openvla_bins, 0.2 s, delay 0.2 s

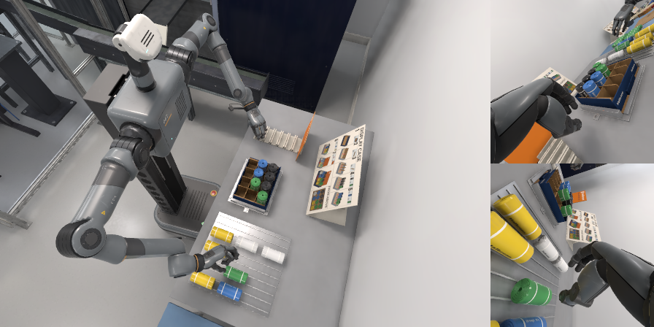R -67 401 1084, 57 62 53, 63 -75 21, 51, tips 17 13 124, 27 80 125, 6 80 124, -13 40 67. L 66 -145 1387, 20 76 62, -47 -49 74, 20, tips 17 -29 123, 25 -65 124, 6 -65 124, -13 -40 66. Base. Camera 1275, 2 -48 -88

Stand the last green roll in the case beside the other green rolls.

126 139 135 116 112 111 134 128 128 128 128 128 128 128 128 128 128 128 128 128 128 128 128 128 128 52 128 128 128 128 128 128 128 128 128 128 128 128 128 128 128
